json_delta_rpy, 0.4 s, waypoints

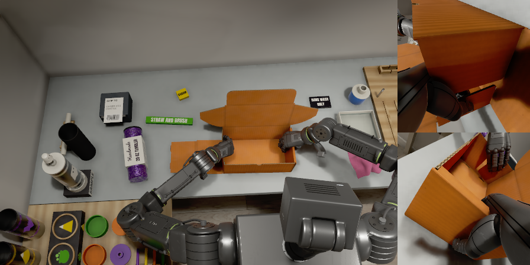R 465 -124 817, 2 -1 -100, 11 99 -1, 14, tips 11 25 104, 18 51 106, 4 53 105, -11 53 102, -24 53 93. L 498 130 835, 74 7 -67, -3 100 6, 0, tips 12 -31 104, 18 -41 105, 4 -42 104, -10 -42 101, -22 -41 92. Base. Camera -39 188 2113, 42 3 -91, -4 -100 -5

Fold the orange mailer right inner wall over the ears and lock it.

{"right": {"position": {"x": -9.9, "y": 1.5, "z": 10.6}, "rotation": {"roll": -2.8, "pitch": 1.5, "yaw": 0.2}, "grip": 0.21, "thumb": {"thumb_x": 0.0, "thumb_y": -1.1, "thumb_z": 0.0}, "index": {"index_x": 0.0, "index_y": -0.1, "index_z": -0.1}, "middle": {"middle_x": 0.0, "middle_y": 1.0, "middle_z": -0.1}, "ring": {"ring_x": 0.1, "ring_y": 1.1, "ring_z": -0.1}, "little": {"little_x": 0.7, "little_y": 2.2, "little_z": -1.0}}, "left": {"position": {"x": -2.6, "y": 0.6, "z": -6.6}, "rotation": {"roll": 0.2, "pitch": 2.7, "yaw": 0.5}, "thumb": {"thumb_x": 8.8, "thumb_y": -31.0, "thumb_z": -17.9}, "index": {"index_x": -2.5, "index_y": 16.1, "index_z": -8.0}, "middle": {"middle_x": 0.4, "middle_y": 5.3, "middle_z": -3.1}, "ring": {"ring_x": 0.6, "ring_y": 3.7, "ring_z": -1.6}, "little": {"little_x": 0.4, "little_y": 1.5, "little_z": -0.4}}, "base": {"forward": 0.0, "left": 0.1, "turn_left": 0.0}}
